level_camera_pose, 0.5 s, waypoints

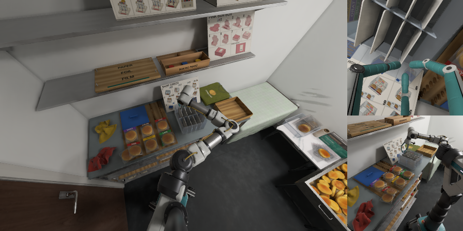R 70 878 677, -10 96 27, -96 -2 -27, 20, tips 0 -16 199, 14 8 199, -14 8 199. Base. Head -68 56. Camera 1061, 0 83 55, 100 0 0
R518719419490596527404498473020t500500500i500500500m500500500 B500500500 E500500

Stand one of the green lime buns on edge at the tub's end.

Ri500501500m499501500 E501500
